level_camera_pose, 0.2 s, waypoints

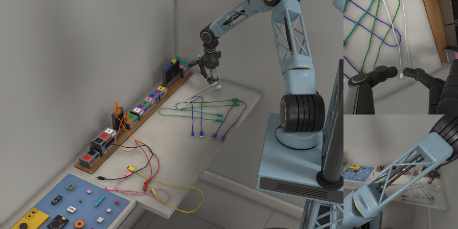R 159 1376 2072, -3 99 10, -46 -10 88, 13, tips 0 -20 158, 30 125 157, 0 17 160, -30 125 157. Base. Camera 2290, -1 61 79, 100 2 0
R540844768497599510454490588013t500500500i500500500m500500500r500500500 B500500500

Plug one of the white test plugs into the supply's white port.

R549851776496599510438490577014t500499500i500500501m500499500
